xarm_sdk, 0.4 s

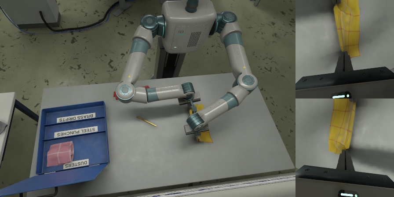R 477 11 939, 0 32 -95, 0 -95 -32, 2. L 664 10 940, 0 31 -95, -1 95 31, 2. Base. Camera 939 -376 2045, -45 8 -89, 12 99 4
right.set_servo_cartesian([477.0, 10.8, 938.6, -161.6, 0.0, 0.1])
right.set_gripper_position(11)
left.set_servo_cartesian([663.9, 10.5, 939.6, 161.7, 0.0, -179.5])
left.set_gripper_position(13)
base.move(0.0, 0.0, 0.0)

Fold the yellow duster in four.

right.set_servo_cartesian([476.9, -13.0, 919.0, -158.1, 0.2, 0.0])
right.set_gripper_position(0)
left.set_servo_cartesian([663.9, -13.0, 920.1, 158.2, 0.3, -179.7])
left.set_gripper_position(0)
